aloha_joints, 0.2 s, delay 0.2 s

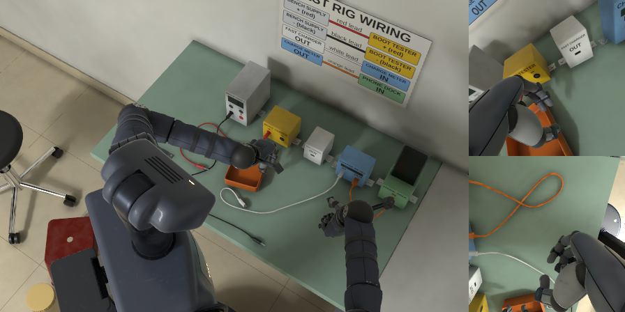R joints 65 9 -90 69 -96 60 -32, 527 116 148, -3 86 -51, -7 -51 -86, 11, tips 18 29 106, 17 66 107, 6 43 74, -10 41 66, -21 39 60. L joints 5 53 -39 106 5 -67 93, 448 359 60, 6 -6 -100, -76 -65 -1, 30, tips 15 -24 124, 23 -70 125, 6 -69 125, -10 -40 66, -21 -39 60. Torso joints 869. Base. Camera 72 -418 1569, 17 48 -86, 93 -38 -3
[0.081, 0.930, -0.679, 1.857, 0.083, -1.175, 1.618, 0.31, 0.015, -0.024, 0.124, 0.023, -0.070, 0.125, 0.006, -0.069, 0.125, -0.010, -0.040, 0.066, -0.021, -0.039, 0.060, 1.139, 0.157, -1.574, 1.206, -1.680, 1.056, -0.554, 0.11, 0.018, 0.029, 0.106, 0.017, 0.066, 0.107, 0.006, 0.043, 0.074, -0.010, 0.041, 0.066, -0.021, 0.039, 0.060, 0.869, 0.000, 0.000, 0.000]

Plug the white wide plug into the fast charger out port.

[-0.197, 1.100, -0.690, 2.094, -0.188, -1.019, 1.795, 0.04, 0.016, -0.038, 0.121, 0.023, -0.063, 0.124, 0.006, -0.061, 0.123, -0.010, -0.040, 0.065, -0.021, -0.039, 0.059, 1.140, 0.157, -1.574, 1.206, -1.679, 1.057, -0.555, 0.11, 0.018, 0.028, 0.107, 0.017, 0.066, 0.107, 0.006, 0.043, 0.074, -0.010, 0.041, 0.065, -0.021, 0.039, 0.059, 0.869, 0.000, 0.000, 0.000]
